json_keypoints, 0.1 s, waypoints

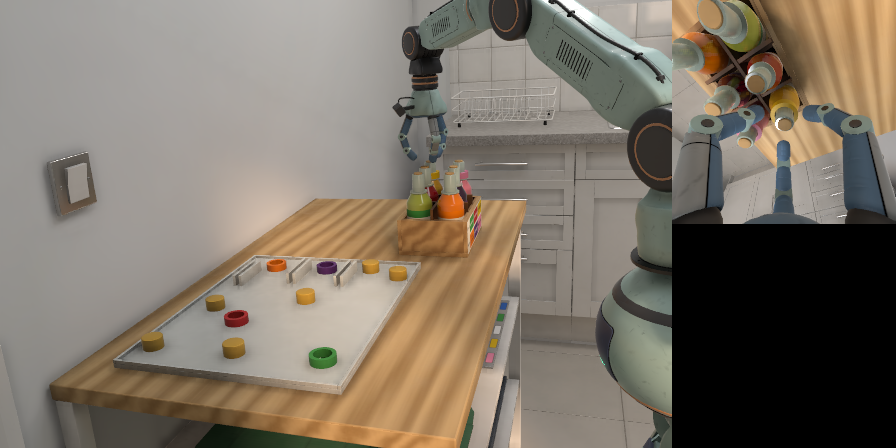R 457 -465 192, 0 -1 -100, 52 -85 1, 51, tips 0 -34 146, 29 16 146, -29 16 146. Base. Camera 127 1021 478, 34 -90 -28, -94 -34 -8
{"arm": {"points": [457.2, -464.1, 312.0, 438.9, -434.7, 191.8, 475.7, -494.9, 192.2], "thumb": [0.0, -33.9, 145.9], "index": [28.5, 16.2, 146.0], "middle": [-29.0, 16.1, 146.4]}, "base": [0.0, 0.0, 0.000]}

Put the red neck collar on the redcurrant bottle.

{"arm": {"points": [472.8, -426.3, 327.8, 454.1, -395.2, 207.8, 491.6, -457.2, 207.8], "thumb": [0.0, -34.3, 145.9], "index": [29.4, 16.5, 146.0], "middle": [-30.0, 16.7, 146.4]}, "base": [0.5, 0.7, 0.000]}
